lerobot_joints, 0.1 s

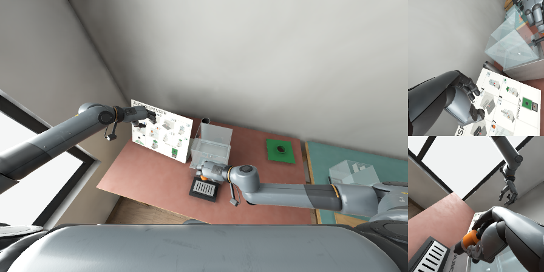R joints 25 60 -85 121 -24 -18 54, 348 -5 211, 24 22 -94, 31 90 30, 33, tips 16 21 123, 26 71 125, 6 71 125, -14 43 56. L joints 13 74 -27 113 89 -34 -43, 560 268 323, 33 -7 -94, -45 87 -22, 30, tips 16 -23 123, 26 -70 125, 6 -70 125, -13 -40 66. Torso joints 837. Base. Head 0 55. Camera 122 0 841, 57 0 -82, 0 -100 0
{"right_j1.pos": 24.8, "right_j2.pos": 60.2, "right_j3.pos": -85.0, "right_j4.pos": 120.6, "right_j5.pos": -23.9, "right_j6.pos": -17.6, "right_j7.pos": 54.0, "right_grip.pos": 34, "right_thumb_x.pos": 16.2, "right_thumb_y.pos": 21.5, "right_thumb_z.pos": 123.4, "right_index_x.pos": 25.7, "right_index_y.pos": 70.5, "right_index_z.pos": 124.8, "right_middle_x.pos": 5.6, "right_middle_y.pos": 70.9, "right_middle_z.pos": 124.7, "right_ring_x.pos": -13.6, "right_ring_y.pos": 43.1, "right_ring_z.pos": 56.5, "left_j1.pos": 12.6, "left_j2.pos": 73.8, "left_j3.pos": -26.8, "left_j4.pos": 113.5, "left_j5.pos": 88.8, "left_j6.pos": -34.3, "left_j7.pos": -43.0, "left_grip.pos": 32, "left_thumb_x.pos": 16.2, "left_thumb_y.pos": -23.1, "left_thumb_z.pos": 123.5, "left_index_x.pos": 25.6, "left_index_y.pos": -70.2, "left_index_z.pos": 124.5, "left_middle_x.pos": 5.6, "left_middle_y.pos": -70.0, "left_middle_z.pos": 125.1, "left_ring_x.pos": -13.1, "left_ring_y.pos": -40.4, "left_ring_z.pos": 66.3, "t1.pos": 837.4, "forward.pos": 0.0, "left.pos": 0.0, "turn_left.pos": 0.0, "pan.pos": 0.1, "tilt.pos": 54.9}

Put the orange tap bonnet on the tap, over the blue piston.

{"right_j1.pos": 22.2, "right_j2.pos": 59.3, "right_j3.pos": -83.4, "right_j4.pos": 121.1, "right_j5.pos": -25.2, "right_j6.pos": -20.5, "right_j7.pos": 54.8, "right_grip.pos": 19, "right_thumb_x.pos": 17.9, "right_thumb_y.pos": 34.7, "right_thumb_z.pos": 120.5, "right_index_x.pos": 25.7, "right_index_y.pos": 64.1, "right_index_z.pos": 123.5, "right_middle_x.pos": 5.6, "right_middle_y.pos": 65.7, "right_middle_z.pos": 123.4, "right_ring_x.pos": -13.4, "right_ring_y.pos": 43.4, "right_ring_z.pos": 56.0, "left_j1.pos": 12.5, "left_j2.pos": 73.8, "left_j3.pos": -26.8, "left_j4.pos": 113.5, "left_j5.pos": 88.8, "left_j6.pos": -34.3, "left_j7.pos": -43.1, "left_grip.pos": 32, "left_thumb_x.pos": 16.3, "left_thumb_y.pos": -22.9, "left_thumb_z.pos": 123.5, "left_index_x.pos": 25.6, "left_index_y.pos": -70.3, "left_index_z.pos": 124.5, "left_middle_x.pos": 5.6, "left_middle_y.pos": -70.0, "left_middle_z.pos": 125.1, "left_ring_x.pos": -13.4, "left_ring_y.pos": -40.9, "left_ring_z.pos": 65.7, "t1.pos": 837.3, "forward.pos": 0.0, "left.pos": 0.0, "turn_left.pos": 0.0, "pan.pos": 0.1, "tilt.pos": 54.9}
